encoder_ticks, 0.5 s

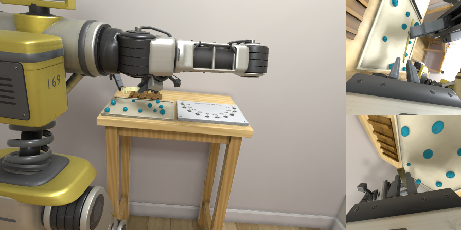R joints 90 71 -104 127 -105 29 -56, 431 -141 74, 46 62 -64, -68 -21 -70, 16. L joints 85 12 -95 63 -42 81 -20, 422 -58 73, -55 -52 -65, -67 -20 72, 18. Torso joints 371. Base. Camera -505 -369 358, 92 9 -38, 13 -99 9
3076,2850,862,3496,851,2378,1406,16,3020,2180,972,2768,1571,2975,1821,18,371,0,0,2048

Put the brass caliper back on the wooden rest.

3077,2850,862,3493,855,2377,1401,10,3030,2208,978,2777,1575,2996,1816,18,371,0,0,2048
